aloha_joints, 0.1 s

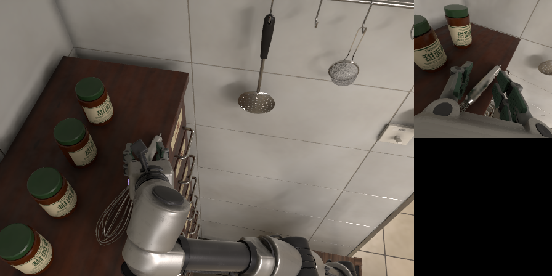R joints -20 26 29 -57 102 -111, 821 -134 1568, 39 -73 -56, -92 -36 -18, 53. Camera 604 246 2248, 11 -55 -83, -98 -19 -1
[-0.344, 0.455, 0.515, -0.996, 1.783, -1.934, 0.47]

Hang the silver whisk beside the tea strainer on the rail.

[-0.341, 0.455, 0.525, -0.989, 1.796, -1.925, 0.47]
